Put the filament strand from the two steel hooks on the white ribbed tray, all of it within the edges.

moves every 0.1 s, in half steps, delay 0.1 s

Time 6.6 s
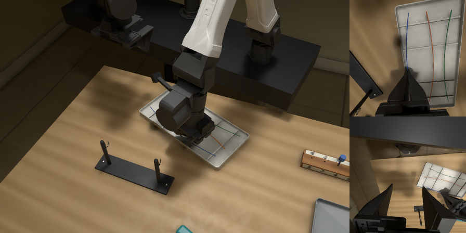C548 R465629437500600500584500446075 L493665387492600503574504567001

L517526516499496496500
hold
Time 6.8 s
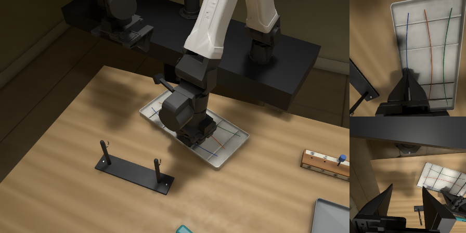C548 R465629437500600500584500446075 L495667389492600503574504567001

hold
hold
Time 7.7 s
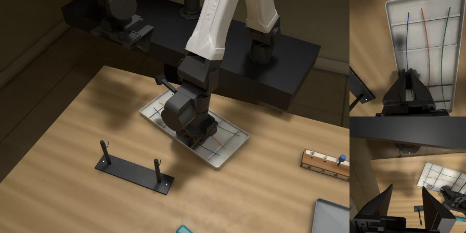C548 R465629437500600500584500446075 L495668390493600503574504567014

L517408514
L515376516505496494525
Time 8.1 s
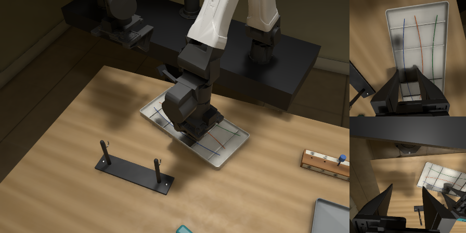C548 R465629437500600500584500446075 L496656391494600504574502567049

L507388508496498501500
L504416507494498502500
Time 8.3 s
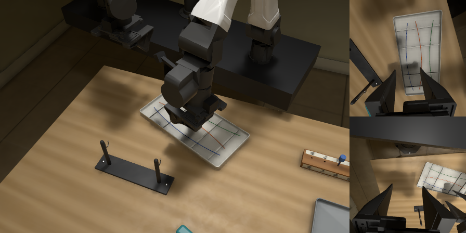C548 R465629437500600500584500446075 L496647391492600502574505568060

L504444505
L501466502
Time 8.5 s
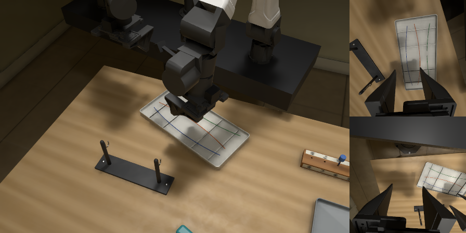C548 R465629437500600500584500446075 L497643392492600501574505568060

hold
hold
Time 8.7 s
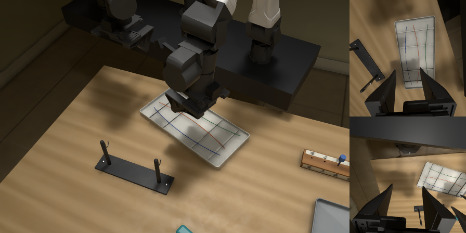C548 R465629437500600500584500446075 L497643392492600502574504568060

hold
hold
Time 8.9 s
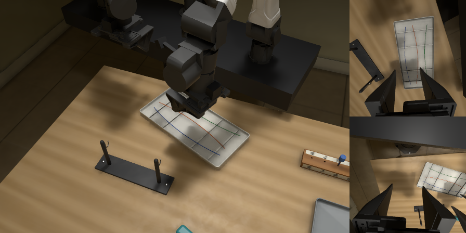C548 R465629437500600500584500446075 L498643393493600502574504568060

hold
hold
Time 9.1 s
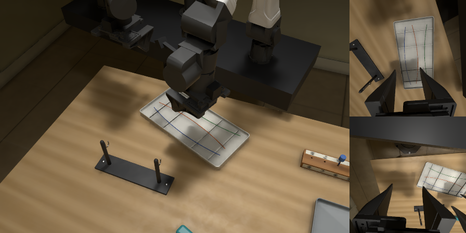C548 R465629437500600500584500446075 L498643393493600502574504568060

hold
hold
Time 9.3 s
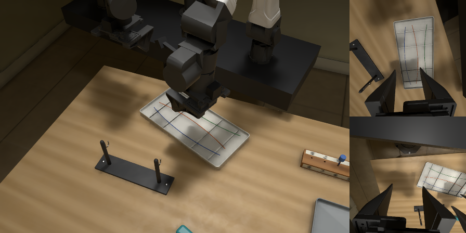C548 R465629437500600500584500446075 L498643393493600502574504568060

hold
hold
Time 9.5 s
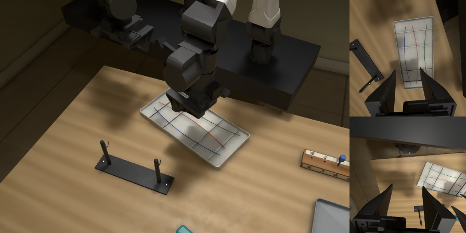C548 R465629437500600500584500446075 L498643393493600502574504568060

done
